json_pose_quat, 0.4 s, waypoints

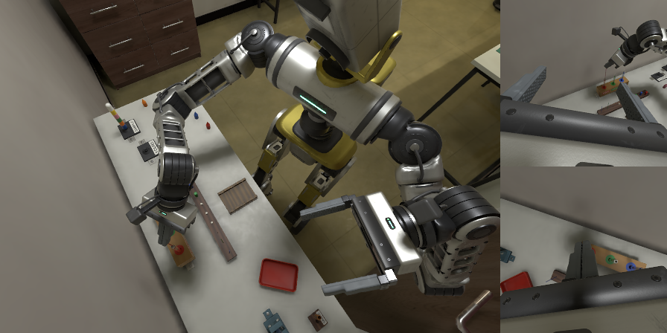R 556 -66 1033, 56 16 -81, 29 -96 1, 0. L 383 189 1244, 77 -56 -31, -64 -71 -30, 110. Base. Camera 499 133 1634, -34 -27 -90, -67 74 3
{"right": {"position": [0.556, -0.066, 1.033], "rotation": [0.038, -0.941, -0.140, -0.305], "gripper": 0.000}, "left": {"position": [0.383, 0.189, 1.244], "rotation": [0.089, 0.721, -0.369, 0.580], "gripper": 0.110}, "base": [0.000, 0.000, 0.000]}

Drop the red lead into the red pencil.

{"right": {"position": [0.558, -0.066, 1.029], "rotation": [0.038, -0.941, -0.140, -0.306], "gripper": 0.001}}
